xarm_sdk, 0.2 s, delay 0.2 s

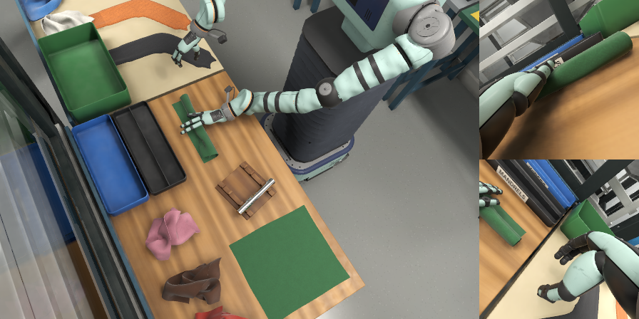R 574 -202 907, 0 -1 -100, 100 0 0, 46, tips 13 10 104, 17 69 105, 4 69 105. L 627 -29 770, 45 -28 -85, -89 -14 -43, 23, tips 47 -87 62, 22 -120 81, 3 -125 90. Base. Camera 900 562 1938, -27 -31 -91, -87 49 8
right.set_servo_cartesian([574.0, -201.9, 906.7, -179.9, 0.4, 89.9])
right.set_gripper_position(486)
right.move_thumb(12.9, 10.4, 104.4)
right.move_index(17.4, 69.1, 105.5)
right.move_middle(3.7, 68.8, 105.3)
left.set_servo_cartesian([626.9, -29.2, 769.7, -152.9, -17.9, -90.3])
left.set_gripper_position(239)
left.move_thumb(47.1, -87.3, 62.3)
left.move_index(22.1, -120.2, 81.5)
left.move_middle(2.6, -124.9, 90.0)
base.move(0.0, 0.0, 0.0)

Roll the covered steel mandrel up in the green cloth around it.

right.set_servo_cartesian([574.7, -201.8, 906.3, -179.9, 0.4, 89.9])
right.move_thumb(13.1, 10.0, 104.5)
right.move_index(17.4, 68.7, 105.5)
left.set_servo_cartesian([628.5, -29.0, 766.6, -153.3, -18.4, -90.1])
left.set_gripper_position(251)
left.move_thumb(46.0, -87.2, 62.8)
left.move_index(22.7, -119.8, 82.1)
left.move_middle(3.0, -127.7, 86.6)
base.move(0.1, 0.0, 0.0)
